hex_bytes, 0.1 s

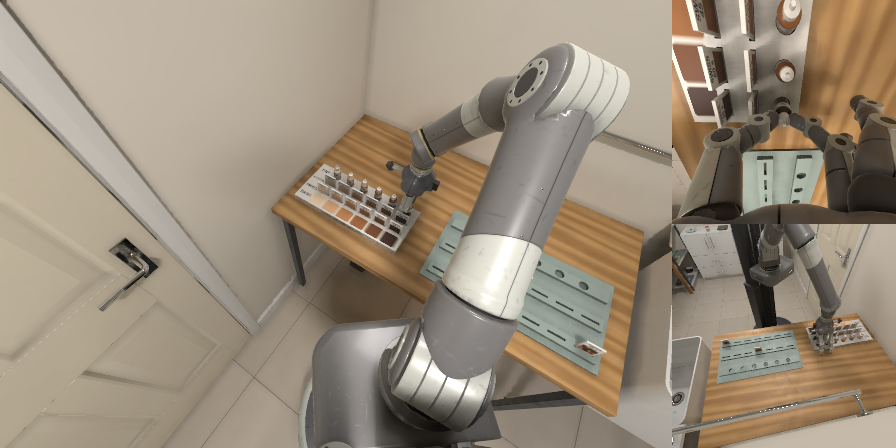R 248 806 612, 5 100 7, 56 -8 83, 10, tips 0 -18 175, 30 95 176, 0 15 177, -30 95 176. Base. Camera 894, 0 84 55, 100 0 0

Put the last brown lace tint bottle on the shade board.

8017FD816800800800FFF800800800800800800800800800800800800800800800
